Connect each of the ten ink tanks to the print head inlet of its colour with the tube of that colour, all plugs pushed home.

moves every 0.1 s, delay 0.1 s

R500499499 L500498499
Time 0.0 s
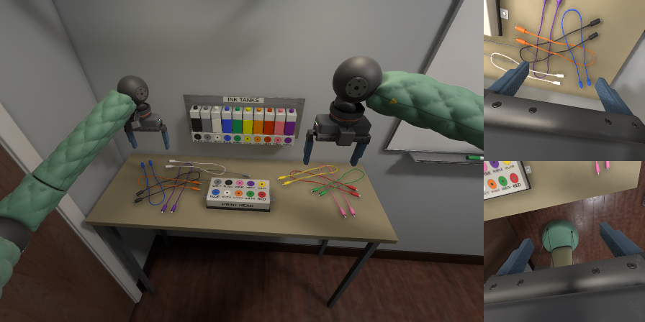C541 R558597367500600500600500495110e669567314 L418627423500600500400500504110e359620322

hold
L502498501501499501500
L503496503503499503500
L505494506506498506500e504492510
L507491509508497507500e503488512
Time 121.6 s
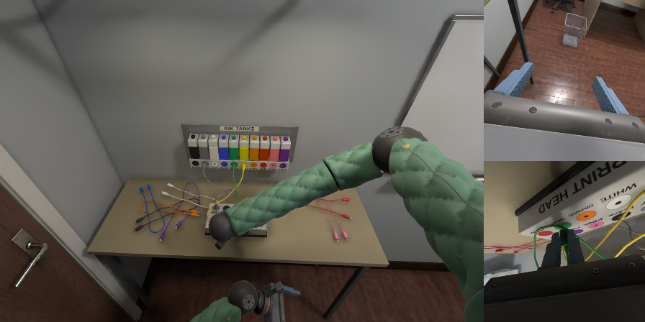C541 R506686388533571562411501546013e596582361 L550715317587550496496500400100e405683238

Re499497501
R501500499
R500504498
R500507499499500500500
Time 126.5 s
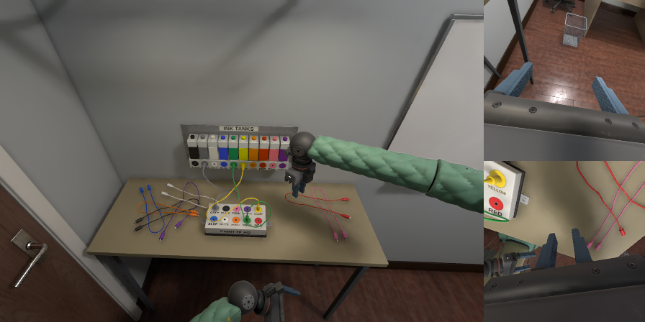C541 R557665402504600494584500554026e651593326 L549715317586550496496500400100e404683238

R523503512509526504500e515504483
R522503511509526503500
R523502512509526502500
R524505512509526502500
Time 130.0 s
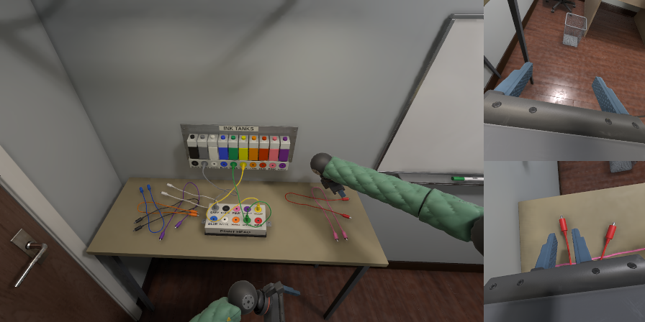C541 R611690424559581504507500400026e646612320 L549715317586550496496500400100e404683238

R510506501500499499500
R513511501
R512513501500498499500
R510514501
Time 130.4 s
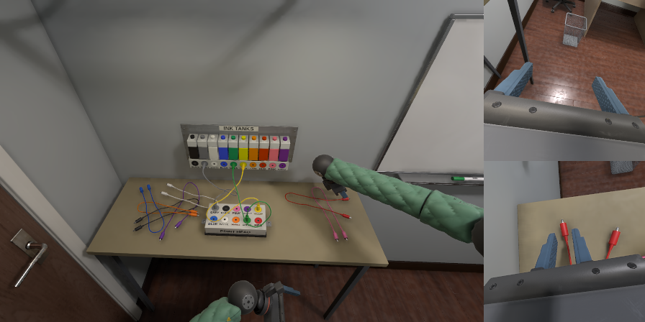C541 R615694425560580504507500400026e646613319 L549715317586550496496500400100e404683238

R507513501e494503503
R504511500501499500500
R501507499
R500504498
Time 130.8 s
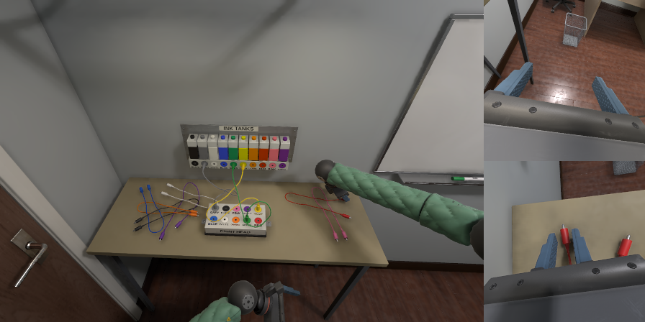C541 R618700425560580506510500400026e646614319 L549715317586550496496500400100e404683238

R500502499
hold
hold
R499498499500500500474
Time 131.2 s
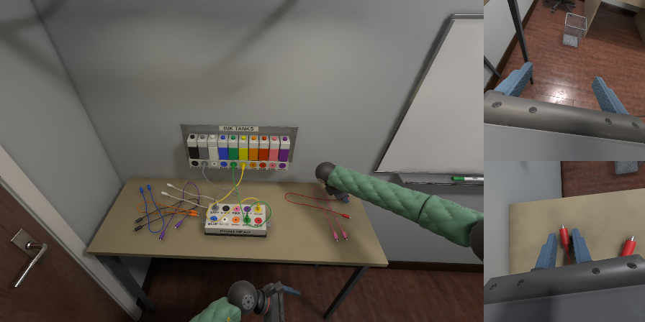C541 R618701425560580506510500400026e646615319 L549715317586550496496500400100e404683238

hold
hold
hold
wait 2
R497487499
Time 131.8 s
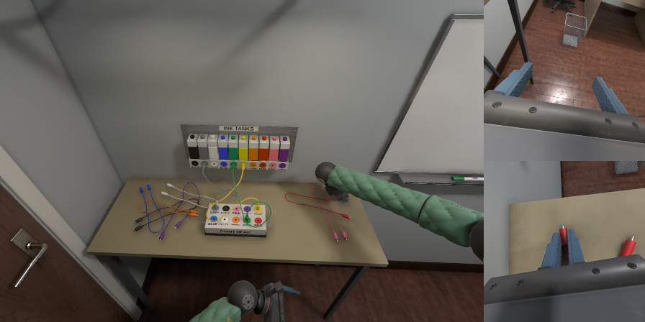C541 R618701425560580506510500400012e646615319 L549715317586550496496500400100e404683238

R495474499500498500500
R489463499500492500500e508485502
R483458499500487500500e511481501
R474454499500483500500e510482502
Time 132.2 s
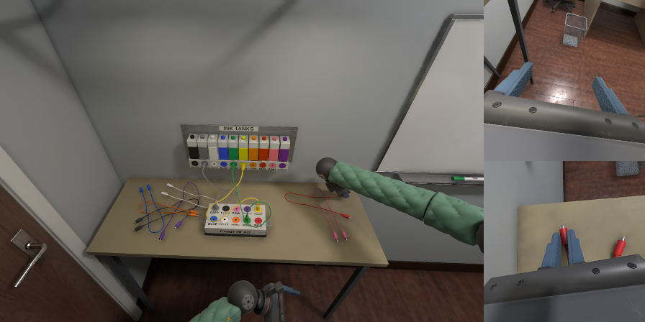C541 R615691425559580511517500402012e650609318 L549715317586550496496500400100e404683238

R467455498500480500500e508484503
R460459498499480500500e503486505
R455463498499479500500e500486508
R451468498500479500500
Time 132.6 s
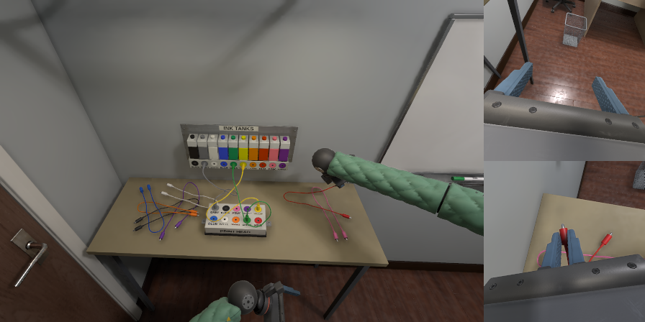C541 R601673425554580526545500411012e654601319 L549715317586550496496500400100e404683239

R450473497500480500500
R446476497500480500500e490495513
R445480496500479500500e488496514
R444483497500479500500e486497515
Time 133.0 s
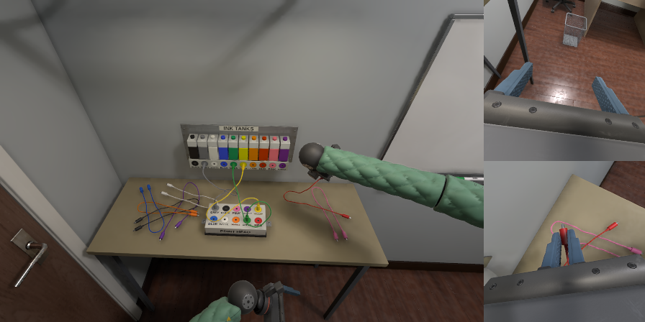C541 R579662424543580541569500428012e652598323 L549715317586550496496500400100e404683239

R443487497499479500500e484499516
R441490497499479501500e481500518
R442494498500480501500e480501517
R440497499500479501500e477503518
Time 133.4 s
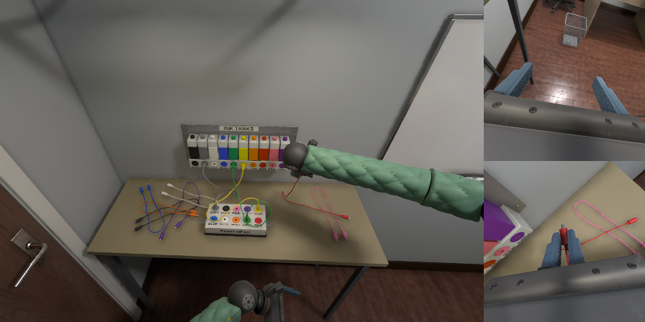C541 R556658423528581552588499452012e645598330 L549715317586550496496500400100e404683239

R441501500500479500500e475504518
R446505503500481500500e474505518
R453507507500483500500e476505516
R465509511500486500500e480505512
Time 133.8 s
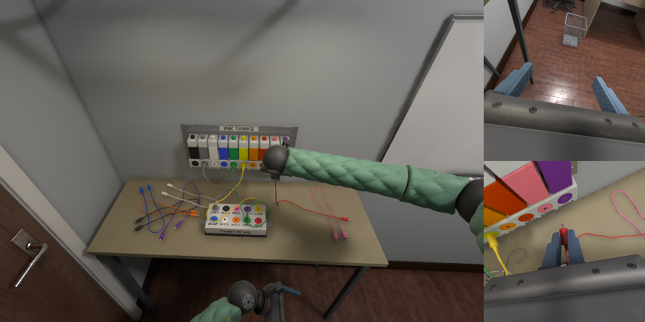C541 R532659424513581558598499480012e635599337 L549715317586550496496500400100e404683238

R477509513500489501500e485503509
R487507512500492501500
R495504509500495500500
R499501505
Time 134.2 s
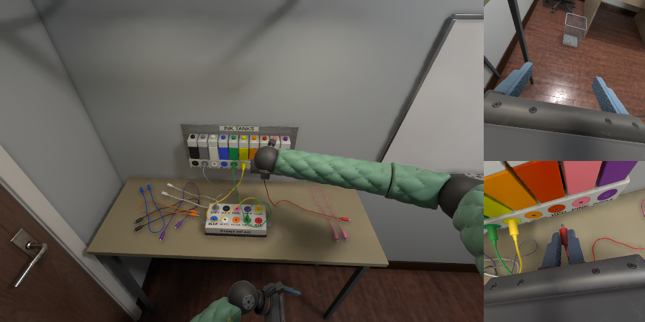C541 R524663429504581559600500494012e632600339 L549715317586550496496500400100e405683238

hold
hold
hold
R498498505502500500500
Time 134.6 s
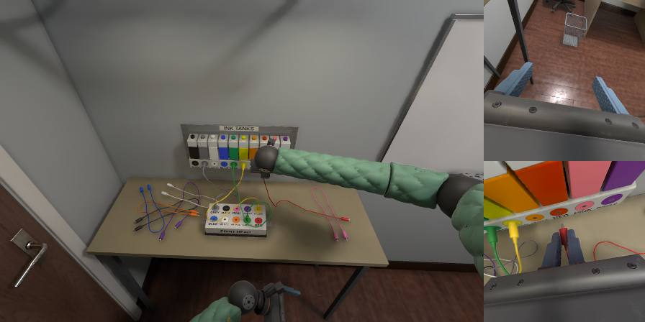C541 R524664431503581559600499495012e631600339 L549715317586550496496500400100e404683238

R498498510503500500500
R499498510
R499498507501500500500
R499498505
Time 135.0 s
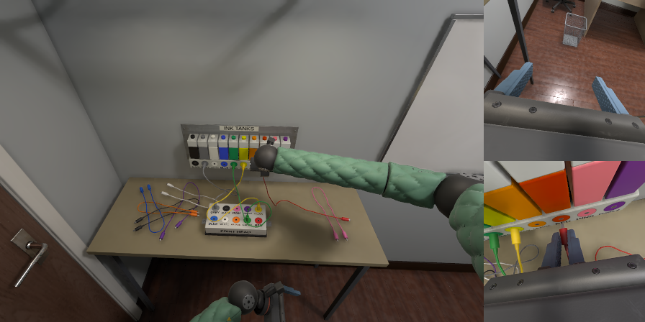C541 R524664434503580561600500495012e630600339 L549715317586550496496500400100e404683238

R500498505
R501498508502500500500
R501498511
R501498509502500500500
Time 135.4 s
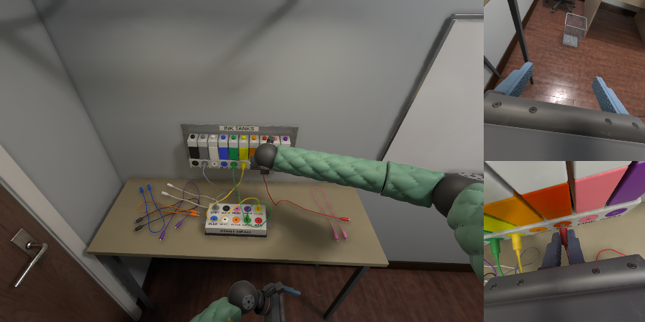C541 R524664437503579561600500496012e629600340 L549715317586550496496500400100e404683239

hold
hold
hold
R501498506
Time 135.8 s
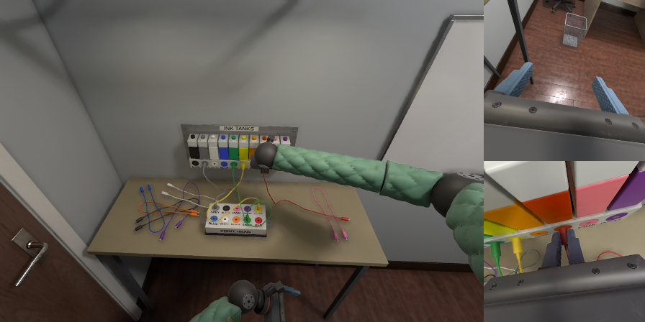C541 R524664438503579561600500496012e629600341 L549715317586550496496500400100e405683239

R501498507503500499500
Re496498503
hold
hold
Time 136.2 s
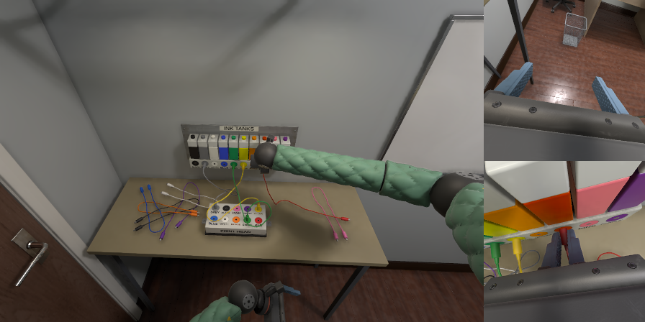C541 R524664439503579562600499496012e629600342 L549715317586550496496500400100e405683240

hold
R501499502501500500500
R501499499500500500500
R501499498499501500500
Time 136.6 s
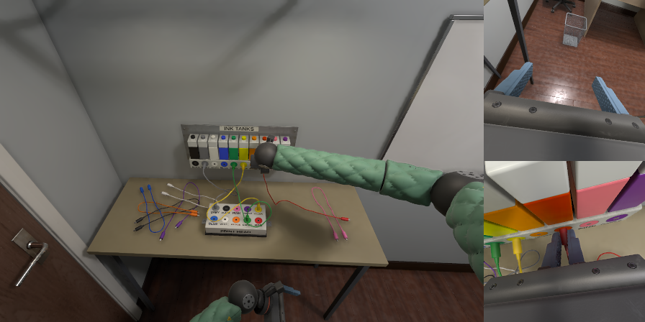C541 R524664438503579561600500496012e629600341 L549715317586550496496500400100e405683239

R500499498499501500514
hold
hold
hold
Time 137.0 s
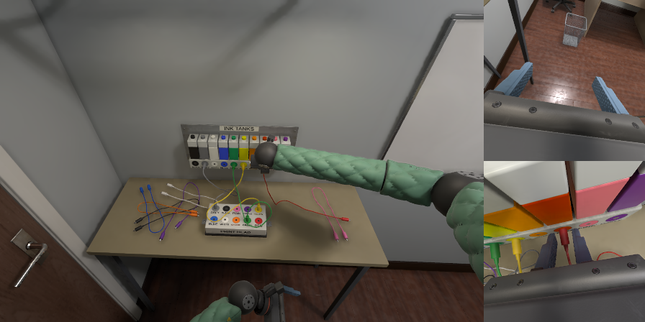C541 R524664438503580561600500496026e629600340 L549715317586550496496500400100e404683238

R500497497
R499493492
R499488486
R502483484500499500500
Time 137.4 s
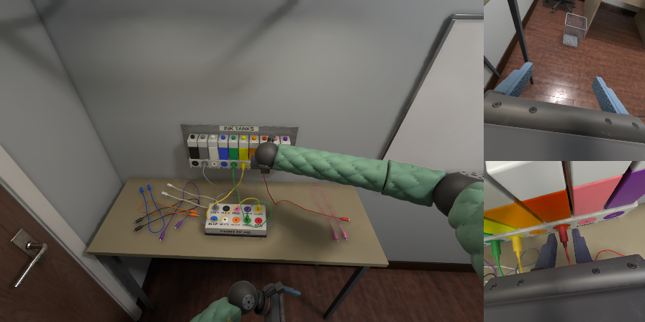C541 R524662436503580561600500496026e630600340 L549715317586550496496500400100e404683238

R508481483498497500500e513489496
R518484481493492500500e522482492
R527490479488487499500
R534496478484483498500
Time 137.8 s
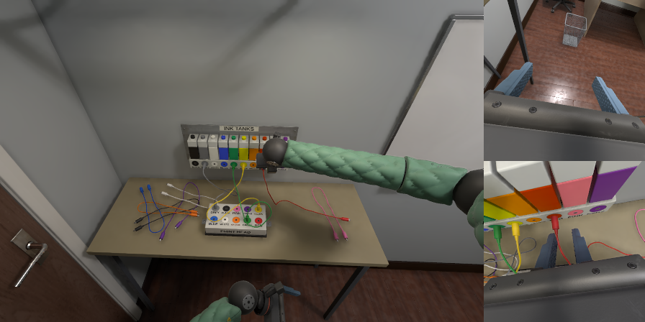C541 R530656428499583555600499503026e637595337 L549715317586550496496500400100e405683238

R538501478481480497500
R540505479481479496500
R539507479482480495500
R541509479482480493500e513485493
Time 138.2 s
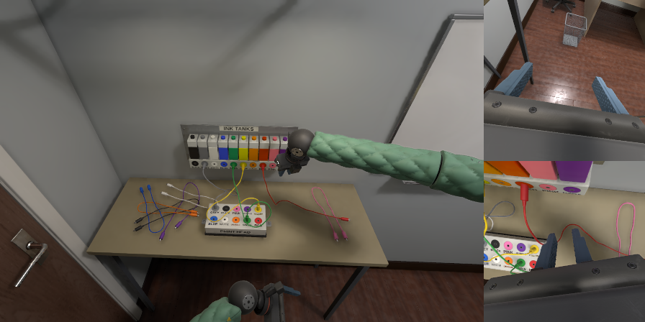C541 R548658419491596527594499535026e652585328 L549715317586550496496500400100e404683239

R541510480482480492500e509486496
R541512481483480491500
R540513481484480489500
R541515482485480488500
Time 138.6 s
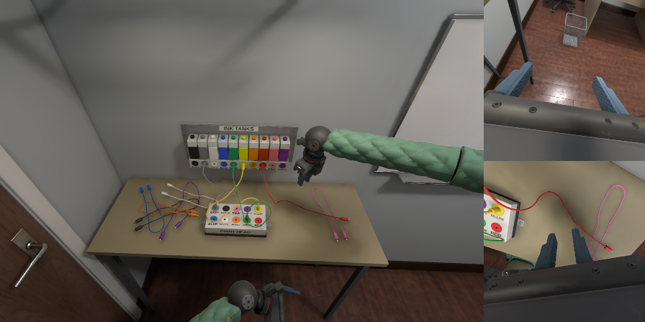C541 R563663412497600504581500558026e655581326 L549715317586550496496500400100e404683238

R541517483486480487500
R540519484488480486500e494496507
R538520485489480485500
R538523487490480484500
